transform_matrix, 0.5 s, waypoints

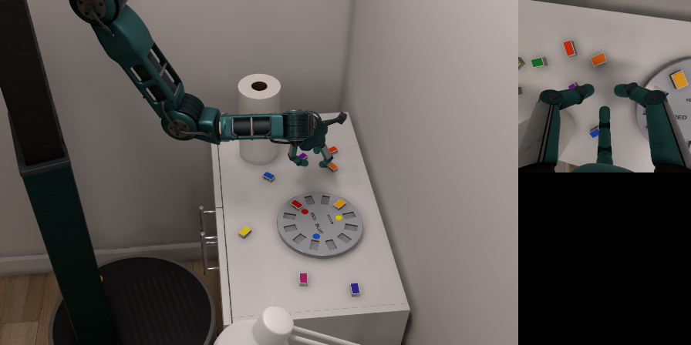R 537 -135 75, 27 11 -96, -56 -79 -24, 36, tips 0 -27 153, 22 13 152, -23 13 152. Base. Camera -79 -1288 1255, 27 67 -69, 93 -37 0
matrix: 0.785 -0.559 0.267 0.537 -0.601 -0.792 0.108 -0.135 0.151 -0.245 -0.958 0.075; gripper: 0.036; thumb: 0.000 -0.027 0.153; index: 0.022 0.013 0.152; middle: -0.023 0.013 0.152
base: 0.000 0.000 0.000

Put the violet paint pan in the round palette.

matrix: 0.795 -0.540 0.278 0.535 -0.607 -0.712 0.353 -0.064 0.007 -0.449 -0.893 0.052; gripper: 0.038; thumb: 0.000 -0.028 0.152; index: 0.024 0.014 0.152; middle: -0.024 0.014 0.153
base: 0.001 0.000 -0.001
